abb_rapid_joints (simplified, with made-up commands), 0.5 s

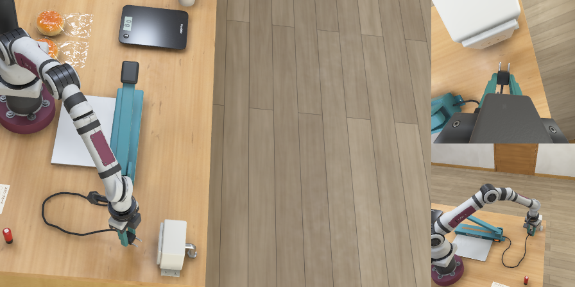R joints 52 56 69 -10 59 -45, 341 -410 57, 11 -2 -99, -44 -90 -3, 25. Camera 389 -1215 1757, 8 55 -83, 99 3 12
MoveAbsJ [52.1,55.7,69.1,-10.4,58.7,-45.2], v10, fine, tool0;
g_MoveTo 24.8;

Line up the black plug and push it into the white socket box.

MoveAbsJ [51.6,60.6,59.5,-8.7,63.7,-72.0], v80, fine, tool0;
g_MoveTo 0.0;
